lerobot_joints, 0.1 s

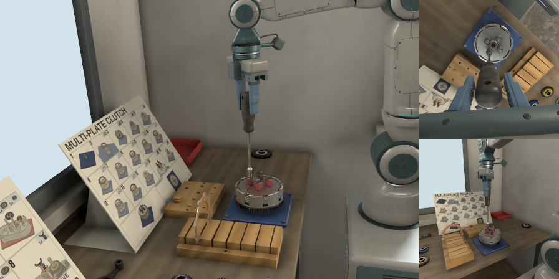R joints -5 -3 5 102 0 82 147, 422 67 1104, -1 0 -100, -68 73 1, 43. Torso joints 413. Base. Camera 230 1056 1402, 27 -90 -35, -96 -26 -6
{"j1.pos": -5.4, "j2.pos": -3.0, "j3.pos": 4.7, "j4.pos": 101.9, "j5.pos": 0.4, "j6.pos": 81.6, "j7.pos": 147.2, "grip.pos": 39, "t1.pos": 412.8, "forward.pos": 0.0, "left.pos": 0.0, "turn_left.pos": 0.0}

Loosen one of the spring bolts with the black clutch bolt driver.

{"j1.pos": -5.4, "j2.pos": -3.0, "j3.pos": 4.7, "j4.pos": 101.9, "j5.pos": 0.4, "j6.pos": 81.6, "j7.pos": 147.2, "grip.pos": 3, "t1.pos": 412.8, "forward.pos": -0.1, "left.pos": 0.0, "turn_left.pos": 0.0}
